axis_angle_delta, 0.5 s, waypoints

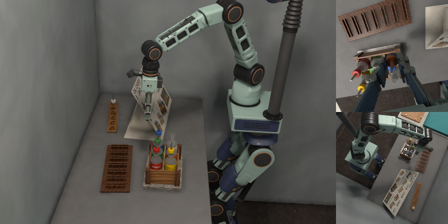R 474 260 259, 5 0 -100, 7 -100 0, 24. Base. Camera 347 1666 1110, 3 -86 -51, -100 -5 4

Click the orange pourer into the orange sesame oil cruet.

position: -9.7 6.2 -2.3; rotation: 0.01 0.03 1.00 9.7; gripper: 0.0
base: 0.0 0.0 0.0
